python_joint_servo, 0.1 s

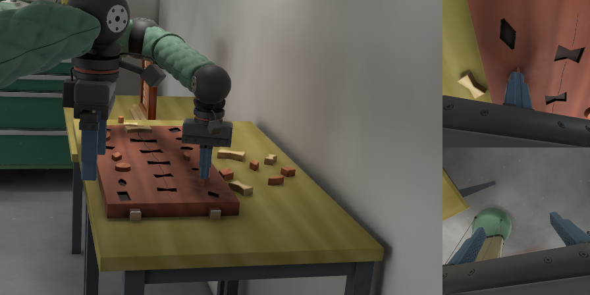R joints 96 88 -77 132 -77 104 -134, 493 -466 234, 0 0 -100, 0 -100 0, 110. L joints 84 42 -90 115 84 -88 -22, 683 106 29, 0 0 -100, -100 10 0, 0. Torso joints 625. Base. Camera 605 -1499 568, 7 96 -28, 100 -5 8
right.servo_j([1.678, 1.541, -1.336, 2.308, -1.341, 1.814, -2.345])
right.gripper.move(0.110)
left.servo_j([1.473, 0.729, -1.571, 2.004, 1.473, -1.542, -0.392])
left.gripper.move(0.000)
torso.move(0.625)
base.move(0.000, 0.000, 0.000)

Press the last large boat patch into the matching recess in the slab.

right.servo_j([1.676, 1.539, -1.337, 2.306, -1.343, 1.814, -2.346])
left.servo_j([1.451, 0.727, -1.582, 1.998, 1.449, -1.526, -0.394])
